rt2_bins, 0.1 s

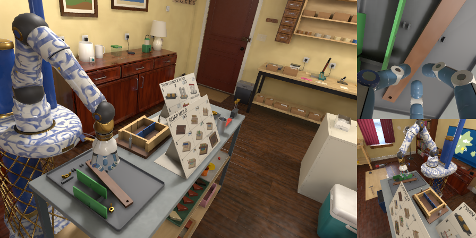R 471 32 945, -6 6 -100, 17 98 5, 19, tips 0 -18 146, 15 9 146, -15 9 146. Base. Camera 998 -430 1549, -40 79 -47, 85 51 13

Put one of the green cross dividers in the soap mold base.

0 131 119 124 127 125 136 221 128 128 128 128 128 128 128 128 128 128 128 128
